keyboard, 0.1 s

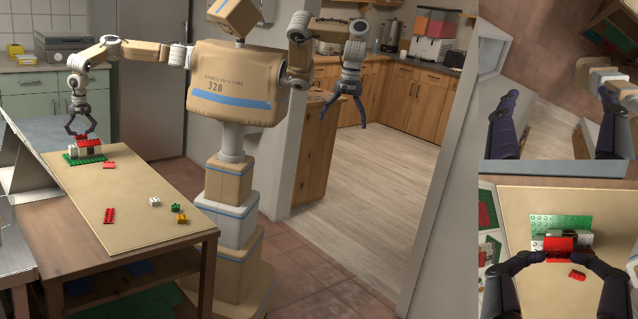R -615 716 1841, 1 100 1, 83 -1 56, 35, tips 0 -26 130, 0 25 130. L 396 448 1496, 0 100 0, -93 0 36, 126, tips 0 75 146, 0 -74 147. Base. Camera 831, 3 38 92, 100 -9 0

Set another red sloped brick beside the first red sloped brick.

R> f5 x15
